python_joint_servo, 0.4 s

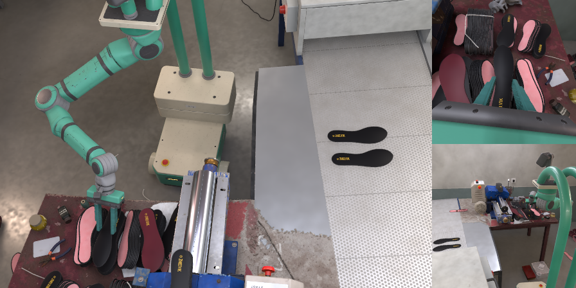R joints 59 74 -93 116 -137 77 64, 709 -52 910, 57 -5 -82, -8 -100 0, 47. Camera 1235 614 2582, -49 -17 -86, -18 98 -8
arm.servo_j([1.036, 1.294, -1.631, 2.021, -2.385, 1.347, 1.111])
arm.gripper.move(0.047)

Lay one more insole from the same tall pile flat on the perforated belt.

arm.servo_j([1.032, 1.303, -1.622, 2.052, -2.372, 1.362, 1.114])
arm.gripper.move(0.041)
